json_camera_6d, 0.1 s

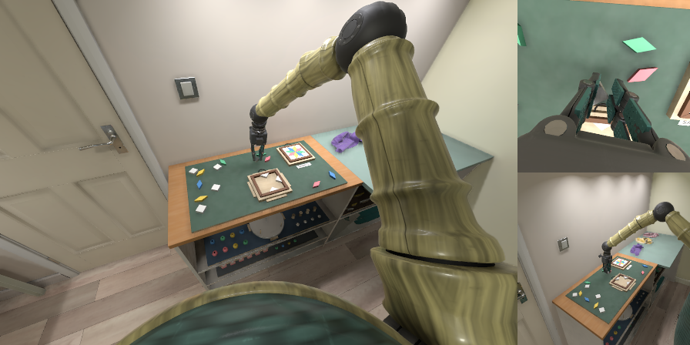R -9 -91 924, -5 74 67, 99 -6 14, 23. Base. Camera 642, 0 -73 -68
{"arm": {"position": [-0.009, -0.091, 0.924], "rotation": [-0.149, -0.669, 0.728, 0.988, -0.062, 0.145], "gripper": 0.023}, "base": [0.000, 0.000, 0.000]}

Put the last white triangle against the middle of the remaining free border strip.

{"arm": {"position": [-0.001, -0.053, 0.881], "rotation": [-0.227, -0.651, 0.725, 0.966, -0.052, 0.255], "gripper": 0.018}, "base": [0.000, 0.000, 0.000]}
